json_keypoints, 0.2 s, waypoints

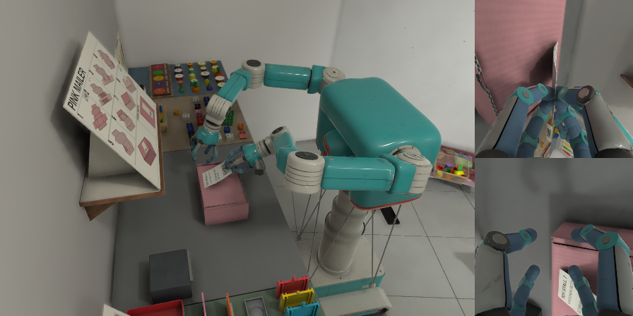R 603 -121 909, 35 -2 -94, -68 69 -27, 57, tips 0 -35 123, 35 0 123, 0 35 123, -35 0 123. L 513 -28 919, 84 -12 -53, 42 76 49, 2, tips 0 8 122, 7 0 122, 0 -7 122, -7 0 122. Base. Camera 659 878 1721, -15 -75 -64, -98 19 0
{"right": {"points": [561.6, -119.0, 1021.7, 629.1, -147.8, 919.3, 577.1, -95.1, 898.9], "thumb": [0.0, -34.9, 123.4], "index": [35.3, 0.0, 123.3], "middle": [0.0, 35.4, 123.4], "ring": [-34.9, 0.0, 123.4]}, "left": {"points": [412.0, -13.9, 982.6, 517.4, -20.0, 924.6, 508.1, -36.8, 913.7], "thumb": [0.0, 8.2, 122.3], "index": [6.8, 0.0, 121.5], "middle": [0.0, -7.2, 121.6], "ring": [-7.3, 0.0, 122.2]}, "base": [0.0, 0.0, 0.000]}

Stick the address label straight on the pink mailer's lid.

{"right": {"points": [561.5, -118.7, 1021.8, 629.0, -147.5, 919.5, 577.1, -94.9, 899.1], "thumb": [0.0, -34.8, 123.4], "index": [36.3, 0.0, 123.4], "middle": [0.0, 35.8, 123.9], "ring": [-35.2, 0.0, 123.4]}, "left": {"points": [397.4, -16.3, 945.4, 506.6, -22.4, 894.8, 498.9, -37.5, 884.1], "thumb": [0.0, 4.9, 120.4], "index": [1.2, 0.0, 118.5], "middle": [1.0, 1.8, 116.6], "ring": [-2.2, 2.0, 119.0]}, "base": [0.2, 0.0, 0.000]}
